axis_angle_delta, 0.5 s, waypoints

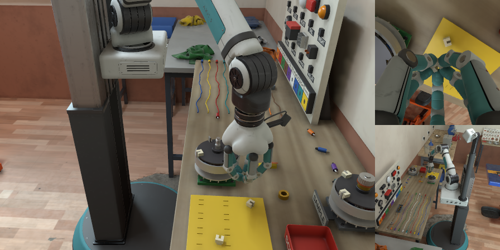R 370 -518 96, 4 6 -100, -48 -87 -7, 9, tips 0 -15 146, 14 -4 146, 6 9 145, -6 9 145, -13 -4 146. Base. Camera 235 -1089 565, 1 86 -51, 100 -1 0

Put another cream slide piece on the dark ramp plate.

position: -2.8 5.7 1.8; rotation: 0.07 -0.01 1.00 44.3; gripper: 0.0; thumb: 0.0 1.3 -0.7; index: -1.8 0.2 -1.1; middle: -0.4 -1.2 -0.7; ring: 0.6 -1.2 -0.8; little: 1.7 0.4 -1.1
